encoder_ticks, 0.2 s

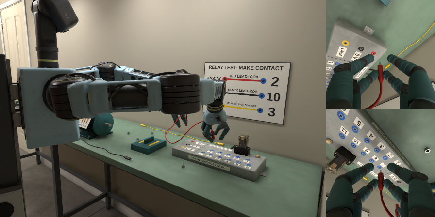R joints 99 52 -100 84 -83 62 57, 613 -241 141, 35 25 -90, -87 45 -21, 24, tips 19 -20 131, 19 20 131, -19 12 132, -19 -11 132. L joints 103 8 -107 67 -93 62 114, 632 -8 145, 44 -9 -89, 58 79 20, 24, tips 19 20 131, 19 -20 131, -19 -11 132, -19 12 132. Torso joints 683. Base. Camera -51 -819 413, 56 81 -19, 82 -57 2
3169,2635,910,3008,1105,2752,2692,24,19,-20,131,19,20,131,-19,12,132,-19,-11,132,3215,2141,828,2815,988,2759,3344,24,19,20,131,19,-20,131,-19,-11,132,-19,12,132,683,0,0,2048

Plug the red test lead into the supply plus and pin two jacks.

3129,2576,926,2903,1181,2772,2677,24,19,-20,131,19,20,131,-19,-3,126,-19,3,126,3151,2064,857,2642,1032,2745,3274,23,19,20,131,19,-20,131,-19,3,126,-19,-4,126,683,0,0,2048
